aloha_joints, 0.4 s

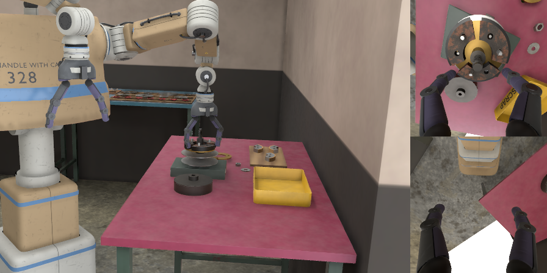R joints 127 -10 -98 98 -70 33 111, 284 8 280, 0 0 -100, 0 100 0, 126, tips 0 -74 146, 0 74 147. L joints 110 19 111 128 58 -1 16, 162 521 119, 0 0 -100, 37 93 0, 89, tips 0 53 146, 0 -52 147. Torso joints 540. Base. Camera 1329 -482 513, -73 64 -23, 65 76 3
[1.922, 0.324, 1.930, 2.236, 1.007, -0.018, 0.271, 0.71, 0.000, 0.053, 0.146, 0.000, -0.052, 0.147, 2.218, -0.166, -1.714, 1.709, -1.216, 0.580, 1.936, 1.00, 0.000, -0.074, 0.146, 0.000, 0.074, 0.147, 0.540, 0.000, 0.000, 0.000]

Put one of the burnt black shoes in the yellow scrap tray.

[1.905, 0.330, 1.949, 2.228, 1.004, -0.037, 0.276, 0.72, 0.000, 0.054, 0.146, 0.000, -0.053, 0.147, 2.218, -0.166, -1.714, 1.709, -1.216, 0.581, 1.935, 1.00, 0.000, -0.074, 0.146, 0.000, 0.074, 0.147, 0.540, 0.000, 0.000, 0.000]
